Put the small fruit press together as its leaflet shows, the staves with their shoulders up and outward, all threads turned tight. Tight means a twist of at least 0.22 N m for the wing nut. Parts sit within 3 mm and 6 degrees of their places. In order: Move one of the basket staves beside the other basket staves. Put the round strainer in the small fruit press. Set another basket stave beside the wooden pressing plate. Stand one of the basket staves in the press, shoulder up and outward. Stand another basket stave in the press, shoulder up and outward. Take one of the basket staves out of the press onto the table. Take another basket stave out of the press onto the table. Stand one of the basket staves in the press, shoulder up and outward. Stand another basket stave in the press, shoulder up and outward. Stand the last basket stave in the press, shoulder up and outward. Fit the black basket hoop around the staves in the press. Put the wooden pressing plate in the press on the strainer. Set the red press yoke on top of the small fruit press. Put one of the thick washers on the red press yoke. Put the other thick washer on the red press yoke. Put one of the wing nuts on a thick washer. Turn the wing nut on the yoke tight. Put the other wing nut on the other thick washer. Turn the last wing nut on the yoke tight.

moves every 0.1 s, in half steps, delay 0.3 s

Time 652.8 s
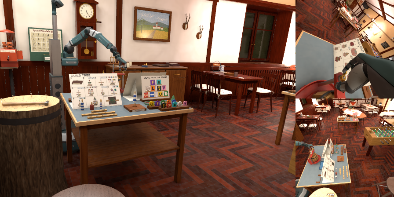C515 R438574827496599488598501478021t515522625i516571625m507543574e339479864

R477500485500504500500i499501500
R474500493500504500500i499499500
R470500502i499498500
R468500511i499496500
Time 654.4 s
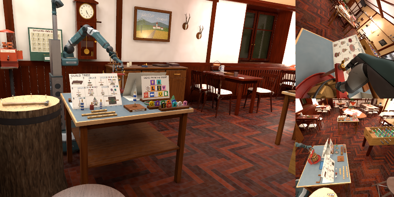C515 R428574825497599489597500474027t515521625i513583626m507543574e333472865

Ri506466492
Ri506465491
Ri507465490
Ri507464490
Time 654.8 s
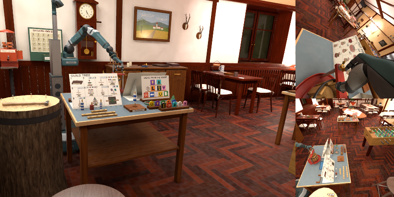C515 R428574825497599489597500475025t515521625i513580626m507543574e333472865

R497500526i507463489
R501500511499498503500i506463488
R502486504i504464488
R501462506501498502500
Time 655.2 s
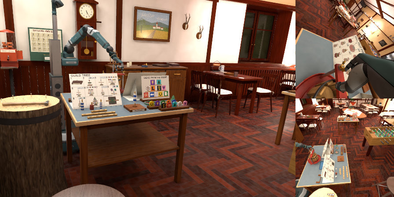C515 R428574825497599489597500475024t515522625i515578626m507543574e333472865

R504434512500500500500t500497500i501489496
R504422503502504499500i497522509
R495422494504508498500t500494499i496533510
R479424493505510497500t500496500i497529507
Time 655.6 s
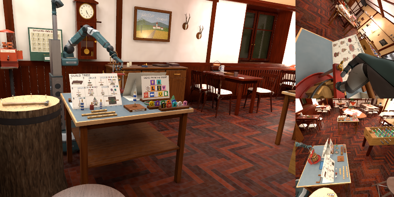C515 R428568824496599489597501474006t515522625i519543615m507543574e332470865

R462432494505512497500t500495500i498518502
R450440493505512497500t500495500i499510500
R442444491505514497500t500494500i500508500
R437446493506514499500t500495500
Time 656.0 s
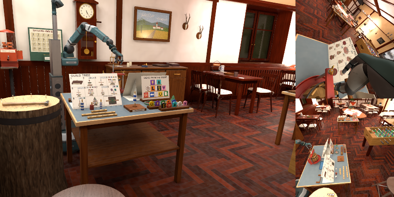C515 R425552823497600492595500468027t515516624i516574625m507543574e324463867

R433448495506514499500t500493500i500506500
R432450493505516497500t500495500
R436456492505514497500t500495500i500505500
R446464495504512500500i500503500
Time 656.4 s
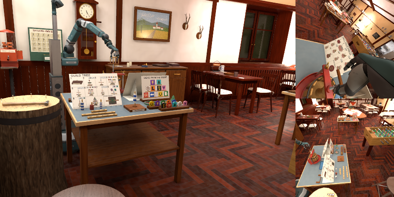C515 R413540822499600496591500458038t515510625i515584625m507543574e311454871

R467478496503508501500
R486492498
hold
hold
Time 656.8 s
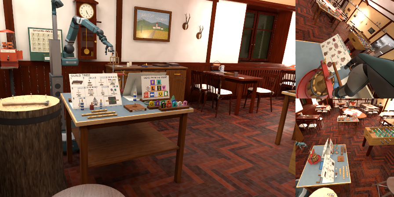C515 R400531821500600500586499449046t515505625i515589625m507543574e301449874

hold
hold
hold
hold
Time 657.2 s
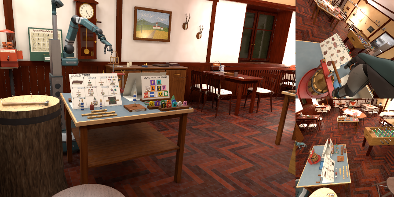C515 R400531820500600500586500449047t515504625i515589625m507543574e301449875

hold
R500498500
hold
hold
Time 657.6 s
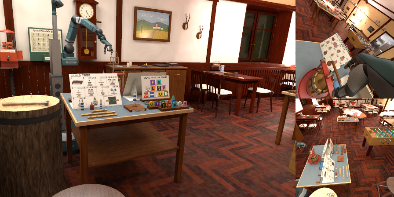C515 R400531820500600500586500449047t515504625i515589625m507543574e301449874

hold
hold
hold
hold
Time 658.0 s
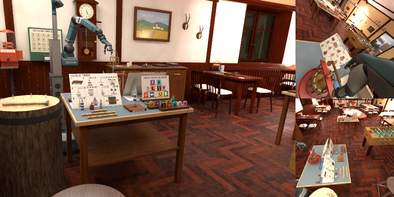C515 R400531820500600500586500449047t515504625i515589625m507543574e301449875

hold
hold
hold
hold
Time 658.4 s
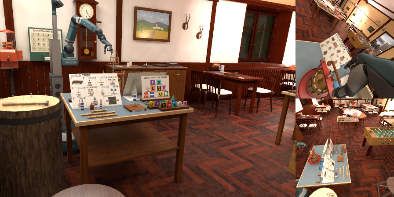C515 R400531820500600500586500449047t515504625i515589625m507543574e301449875

done
